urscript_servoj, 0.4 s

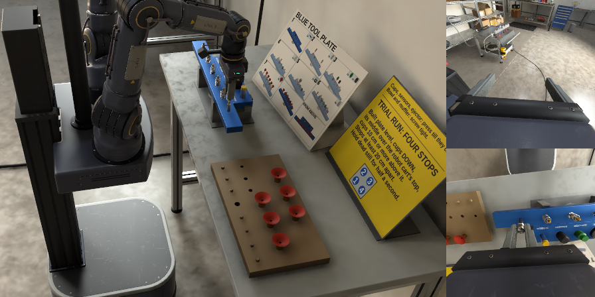R joints -51 20 -37 103 -8 66 20, 403 -129 142, 0 0 -100, 1 100 0, 17. L joints 113 -11 11 101 -58 89 -69, -169 475 296, -86 -32 -41, -35 94 0, 110. Torso joints 485. Base. Camera -10 -1421 1102, 23 72 -66, 97 -25 6
servoj([-0.8974, 0.3538, -0.6409, 1.7981, -0.1395, 1.1598, 0.3466]) # right
rq_move(217) # right
servoj([1.9712, -0.1936, 0.1955, 1.7637, -1.0170, 1.5458, -1.2029]) # left
rq_move(0) # left
set_torso([0.485])
set_base([0.000, 0.000, 0.0000])

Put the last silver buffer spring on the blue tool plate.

servoj([-0.8755, 0.3803, -0.6350, 1.8303, -0.1300, 1.1006, 0.3375]) # right
rq_move(228) # right
